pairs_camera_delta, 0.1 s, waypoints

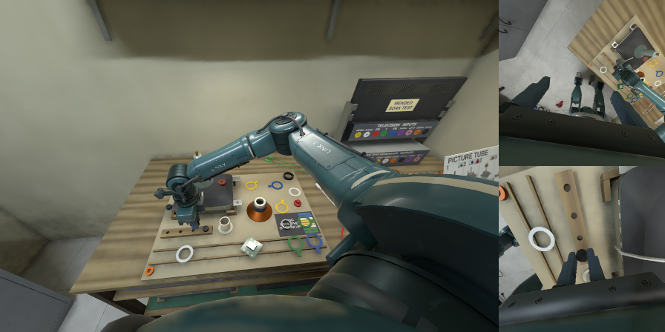R -184 192 569, -1 77 64, -9 -64 77, 20. L -416 -111 166, 0 78 63, 82 -36 44, 110. Base. Head -34 39. Camera 582, 0 -78 -62

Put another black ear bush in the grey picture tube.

R: position x=+47 y=-20 z=-6 rotation rx=-0.7 ry=+0.4 rz=-0.6 grip=-5 | L: position x=+0 y=+0 z=+0 | base forward=+0 left=+0 turn_left=+0.0 | head pan=+0.9 tilt=+0.0
